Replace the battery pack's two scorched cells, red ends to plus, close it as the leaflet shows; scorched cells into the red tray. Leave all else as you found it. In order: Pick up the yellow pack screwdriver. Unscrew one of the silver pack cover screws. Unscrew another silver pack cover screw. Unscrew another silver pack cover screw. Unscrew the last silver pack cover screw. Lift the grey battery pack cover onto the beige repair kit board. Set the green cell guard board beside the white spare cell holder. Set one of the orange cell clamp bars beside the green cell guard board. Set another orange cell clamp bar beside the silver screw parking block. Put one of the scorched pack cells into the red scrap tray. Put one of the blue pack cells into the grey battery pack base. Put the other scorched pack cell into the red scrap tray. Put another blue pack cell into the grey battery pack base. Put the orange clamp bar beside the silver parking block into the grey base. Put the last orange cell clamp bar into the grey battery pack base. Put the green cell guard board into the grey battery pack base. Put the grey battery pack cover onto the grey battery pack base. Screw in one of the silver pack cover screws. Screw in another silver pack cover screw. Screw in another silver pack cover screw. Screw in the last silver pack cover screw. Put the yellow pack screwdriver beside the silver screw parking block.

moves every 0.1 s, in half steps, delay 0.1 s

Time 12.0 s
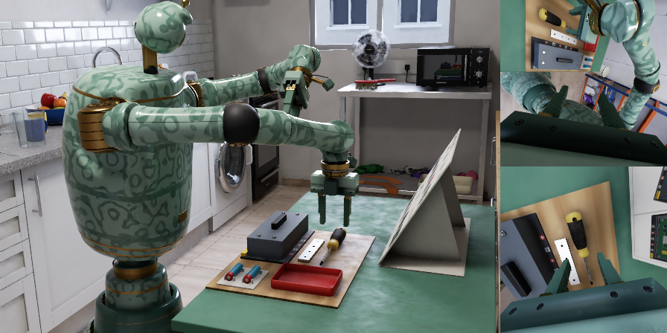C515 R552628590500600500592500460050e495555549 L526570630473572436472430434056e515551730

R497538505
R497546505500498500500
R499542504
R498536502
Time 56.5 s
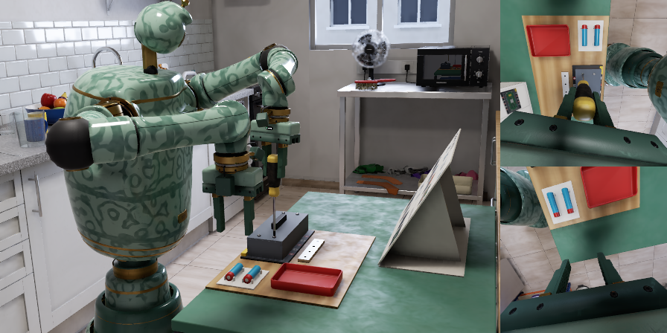C515 R492605519500600500592500461050e426551489 L514593580497600497414499551029e521529654

L500502502503384503500
L500502502503384505500
L500502502503384505500
L498502502503384505500
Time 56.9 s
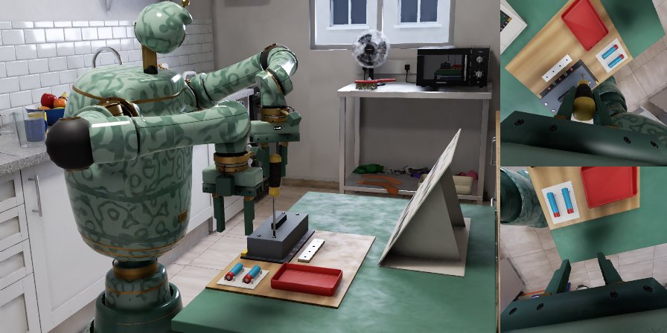C515 R492605519500600500592500461050e426551489 L515593580499600495406498465029e522529655

L498502502503384503500
L498502502503384505500
L498502500503384505500
L498502500501384504500
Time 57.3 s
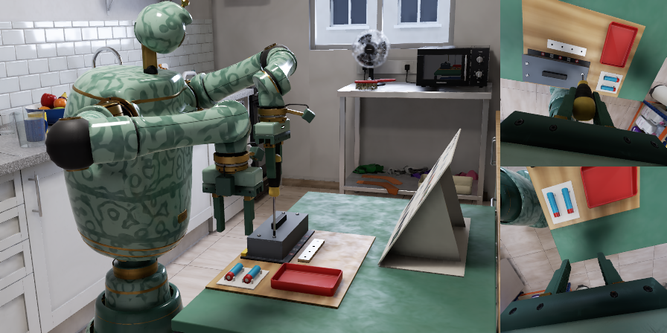C515 R492605519500600500592500461050e426551489 L515593580502600496468497405029e521529654

L498502500501384504500
L498502500501384504500
L498502500501384504500
L498502500501382504500
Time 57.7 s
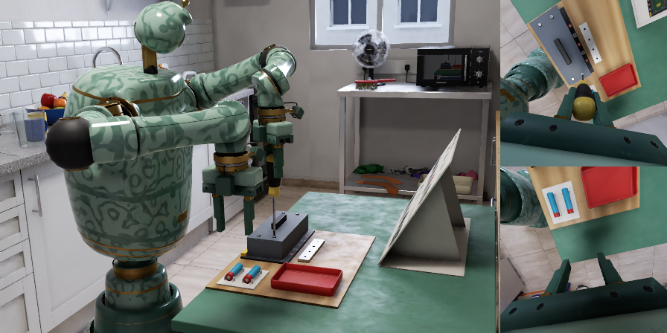C515 R492605519500600500592500461050e426551489 L515593580503600499554497416029e521530653

L500502500502382502500
L500502502502386502500
L500498502500420502500e506512501
Re498494500 L500494502500466500500
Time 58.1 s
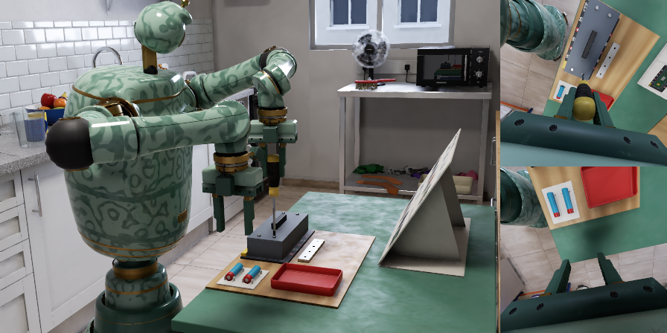C515 R492605519500600500592500461050e426551489 L514593580502600501599499488029e521531652

L500490500500500498500
L500490500499548496500
L500496500499594496500
L500498500498614498500
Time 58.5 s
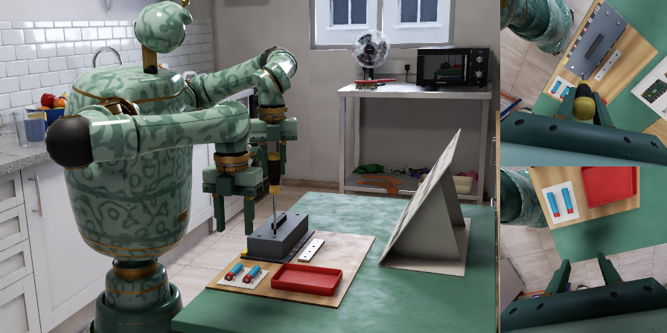C515 R492605519500600500592500461050e426550489 L514592580502600501599498488029e521531652

L500498500498616498500
L500498500499616496500
L500498500497616495500
L500498500497616495500
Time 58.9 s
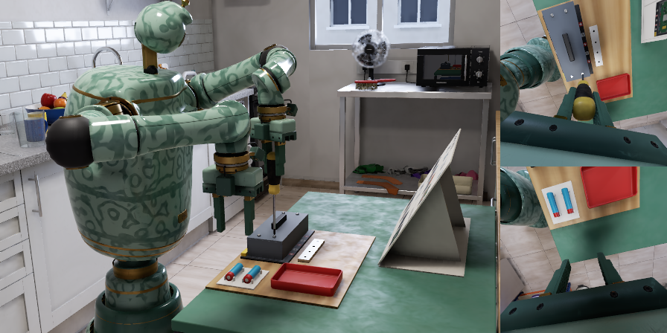C515 R492605519500600500592500461050e426550489 L515592580503600499554497416029e521529653

L500498500499616496500
L498498500499616496500
L498498500498616498500
L498500500498616498500
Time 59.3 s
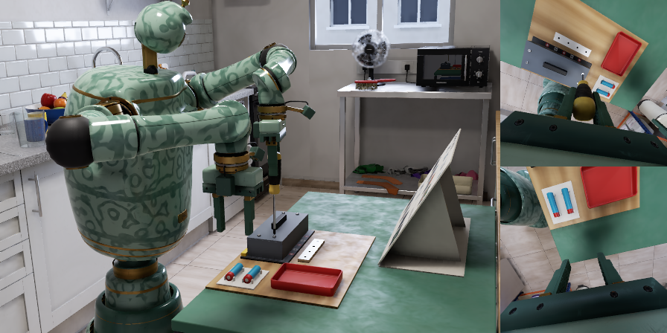C515 R492605519500600500592500461050e426550489 L515592580502600496468497405029e521528654

L498500500497616495500
L498498500497616495500
L498498500499616496500
L498498500499616496500
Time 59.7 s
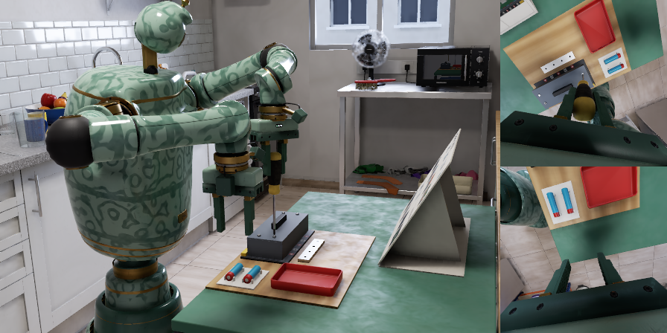C515 R492605519500600500592500461050e426550489 L515592580500600495407498464029e521528655

L498498502498618498500
L498498502498618498500
L498500502499616496500
L498500502499616496500
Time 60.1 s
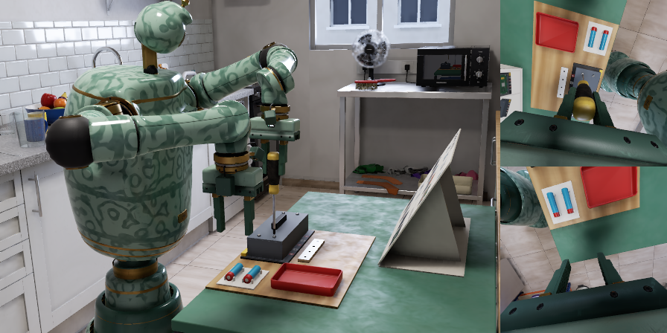C515 R492605519500600500592500461050e426550489 L514592580497600497414499551029e521528654

L498498502499618496500
L500498502498616498500
L500498502498608498500
L500498502498568498500
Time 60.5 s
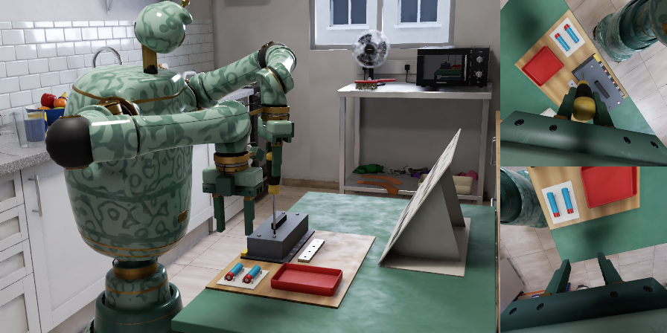C515 R492605519500600500592500461050e426550489 L514592580497600500485499599029e520527652

hold
L500498500500504500500
hold
hold
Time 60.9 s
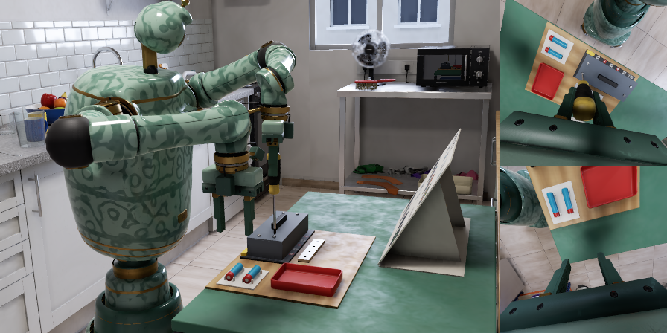C515 R492605519500600500592500461050e426550489 L514592580498600501515500599029e519527652

L498500502
L498504502
L500508502
L500508502500486500500
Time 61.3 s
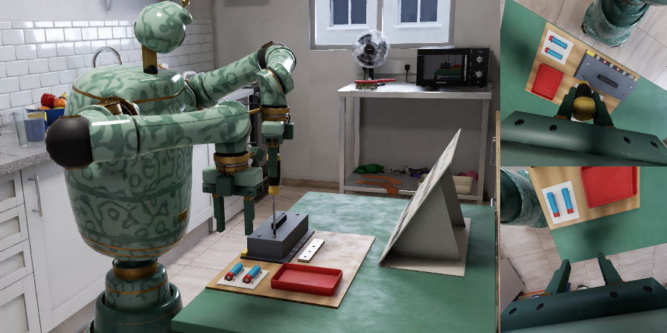C515 R492605519500600500592500461050e426550489 L514593580498600501515500599029e520527652

L500504500502442500500
L500502500503400503500
L502502500503386503500
L502502502502384502500
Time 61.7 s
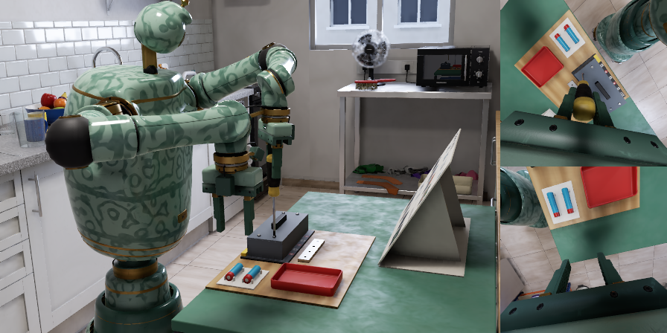C515 R492605519500600500592500461050e426550489 L514593580497600499464500593029e520528653

L502502502502382502500
L500502502503382503500
L500502502503384503500
L500502502503384503500
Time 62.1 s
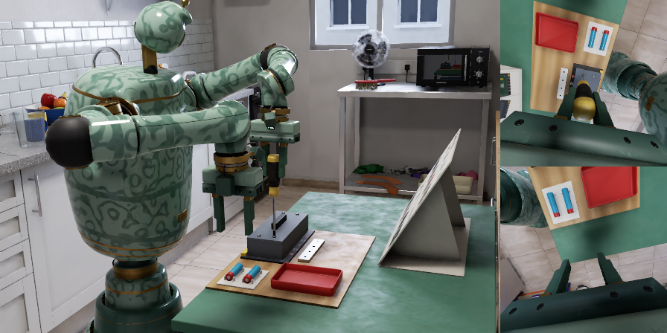C515 R492605519500600500592500461050e426550489 L514593580498600496405499531029e521529654

L500502502503382505500
L500502502503382505500
L500502502503384505500
L498502502503384505500
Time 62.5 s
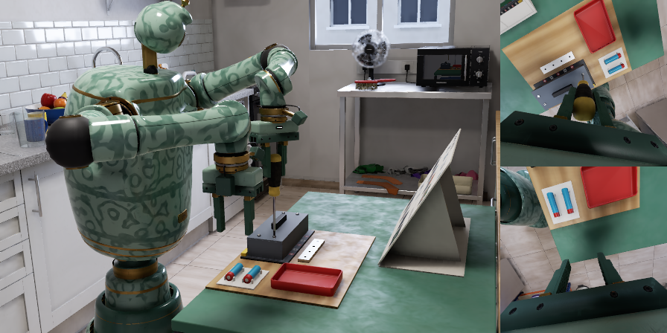C515 R492605519500600500592500461050e426550489 L515593580500600495416497445029e522529655

L498502502503382505500
L498502502503382505500
L498502500503384505500
L498502500501384504500e502512490
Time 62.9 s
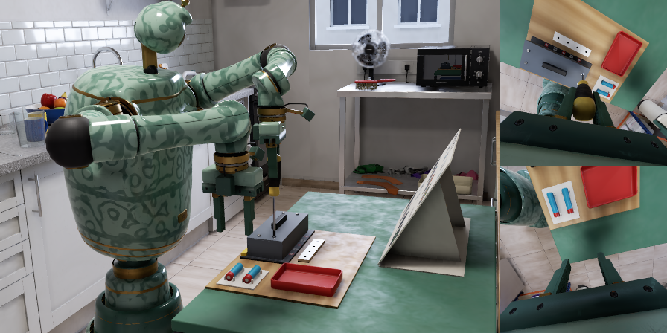C515 R492605519500600500592500461050e426550489 L515593580503600496490497401029e521529654

L498502502501382504500
L500502502501382504500
L500502500501384504500
L500502500501384504500
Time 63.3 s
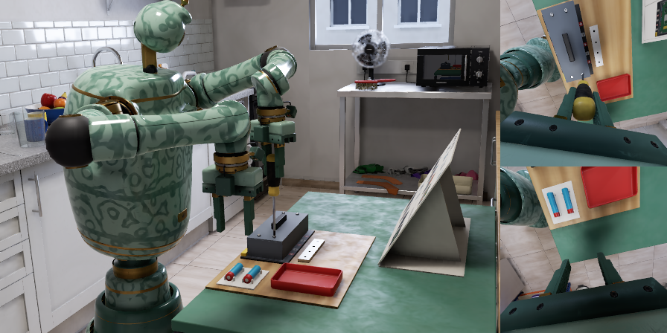C515 R492605519500600500592500461050e426550489 L514593580503600499571497430029e521531653

L500502502502384502500
L500500502502398502500
L500496502500442500500
L500492502500482498500
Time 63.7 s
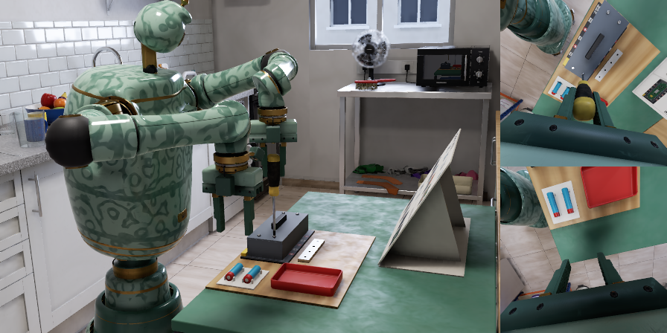C515 R492605519500600500592500461050e426550489 L514593580501600501600499500029e522532652

L502490500500524498500
L500494500499574496500
L500498500499606496500
L500498500499616496500
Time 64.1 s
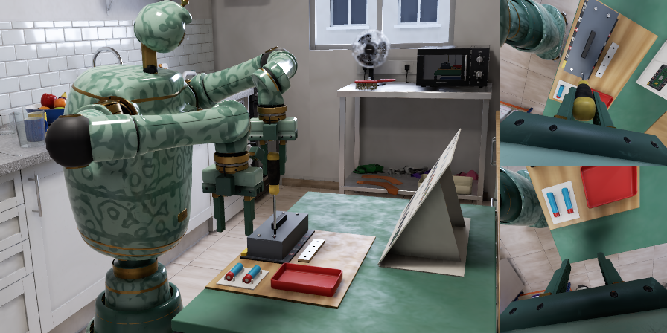C515 R492605519500600500592500461050e426550489 L515592580503600500594497467029e522531653

L500496500498616498500
L500498500499616496500
L500498498499616496500
L498498500499616496500
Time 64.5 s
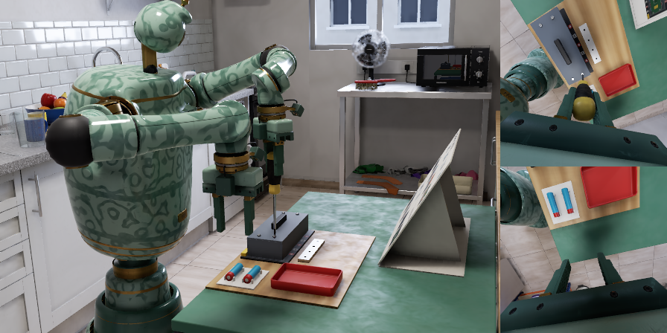C515 R492605519500600500592500461050e426550489 L515592580504600498534497406029e521529653

L498498500498616498500
L500498500497616497500
L500498500497616495500
L498500500499616496500
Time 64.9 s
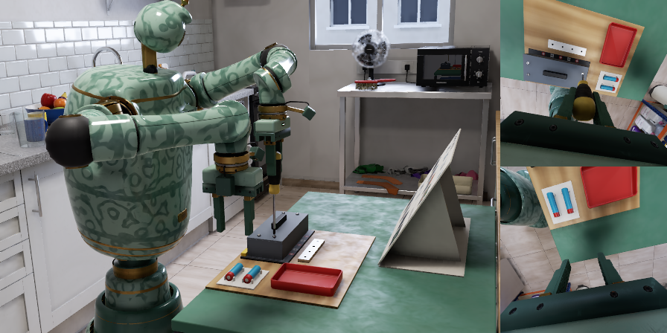C515 R492605519500600500592500461050e426550489 L515592580501600496449497414029e521529654

L496498499499616496500
L496498499499618496500
L498498500498618498500
L498498502498616498500
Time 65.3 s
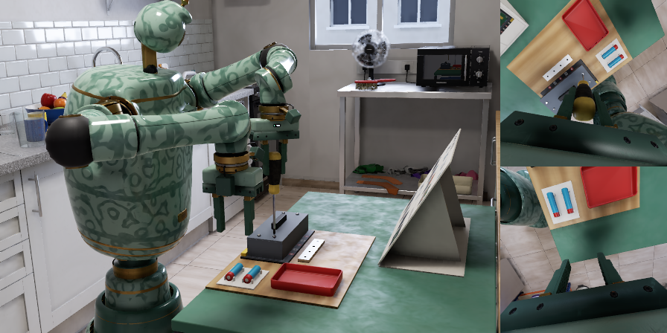C515 R492605519500600500592500461050e426550489 L514592580499600496401499487029e521528654

L498498502497616495500
L498498502497616495500
L500500502499616496500
L500500502499616496500
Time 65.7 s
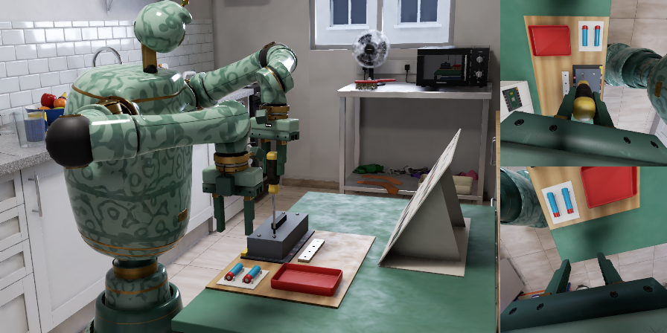C515 R492605519500600500592500461050e426550489 L514592580498600497427500568029e521528654

L498498502499618496500
L498498502499618496500
L498498502500590498500
L500498500500542498500
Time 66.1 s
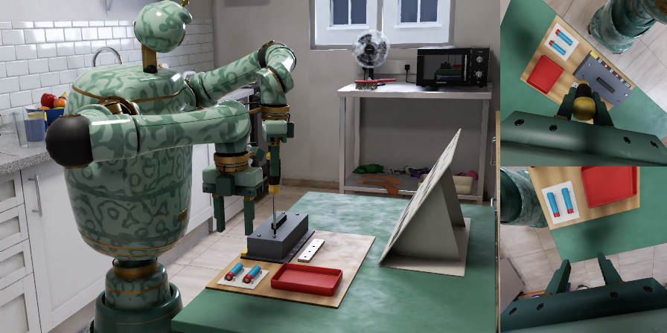C515 R492605519500600500592500461050e426550489 L514592580498600500505500600029e520527653

hold
L500498502500502500500
hold
hold
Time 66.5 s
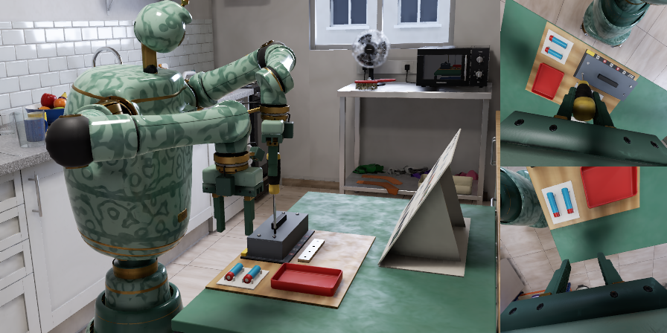C515 R492605519500600500592500461050e426550489 L514592580498600501516500599029e519527652

L498502500
L498506500
L498510502500498500500
L500506502500464502500
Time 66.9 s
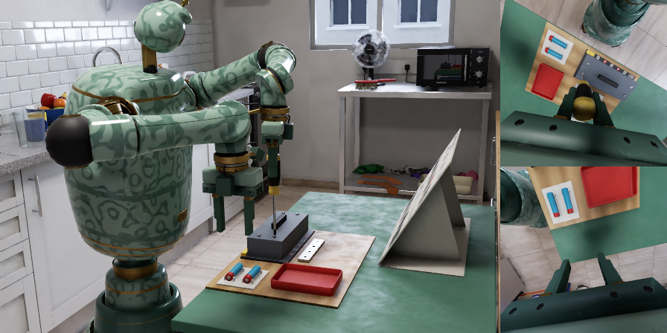C515 R492605519500600500592500461050e426550489 L514593580498600501515500599029e520527652

L502502502502418502500
L500502500503390503500
L500502500503384503500
L502502502503384503500
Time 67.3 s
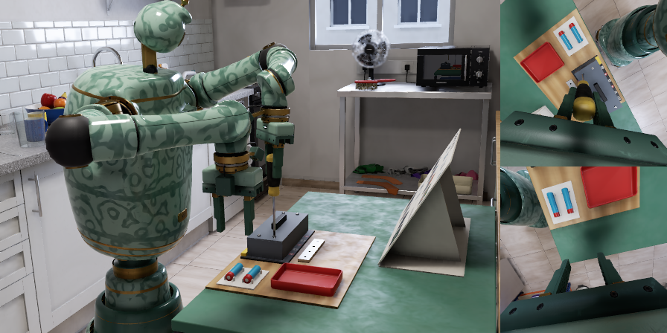C515 R492605519500600500592500461050e426550489 L514593580497600498454500589029e521528653

L502502502503384503500
L500502502503384503500
L500502502503382503500
L500502502503382505500
